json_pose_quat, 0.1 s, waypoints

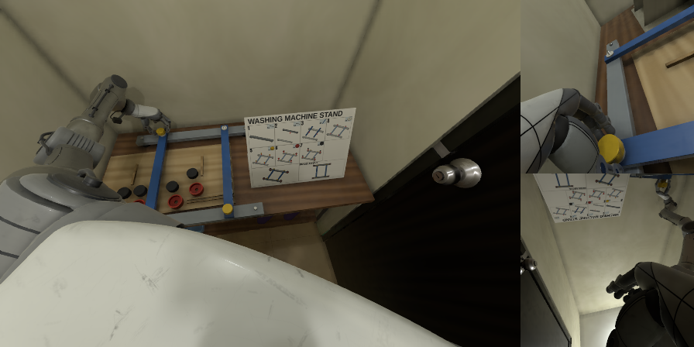R 81 -290 192, 45 -35 82, 52 85 9, 104, tips 9 -10 133, 25 112 135, 7 113 135, -11 113 131. L 523 708 79, -2 2 -100, -76 65 2, 38, tips 14 -23 134, 26 -78 135, 6 -77 135, -11 -44 71. Base. Camera 116 29 718, 49 20 -85, 38 -93 0
{"right": {"position": [0.081, -0.290, 0.192], "rotation": [0.923, 0.119, 0.273, -0.244], "gripper": 0.104, "thumb": [0.009, -0.010, 0.133], "index": [0.025, 0.112, 0.135], "middle": [0.007, 0.113, 0.135], "ring": [-0.011, 0.113, 0.131]}, "left": {"position": [0.523, 0.708, 0.079], "rotation": [0.003, 0.420, -0.907, -0.011], "gripper": 0.038, "thumb": [0.014, -0.023, 0.134], "index": [0.026, -0.078, 0.135], "middle": [0.006, -0.077, 0.135], "ring": [-0.011, -0.044, 0.071]}, "base": [0.000, 0.000, 0.000]}

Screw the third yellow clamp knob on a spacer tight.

{"right": {"rotation": [0.923, 0.119, 0.272, -0.244]}, "left": {"position": [0.522, 0.708, 0.080], "rotation": [0.000, 0.518, -0.855, -0.007], "gripper": 0.037, "thumb": [0.014, -0.024, 0.134], "middle": [0.005, -0.076, 0.135], "ring": [-0.011, -0.044, 0.070]}}
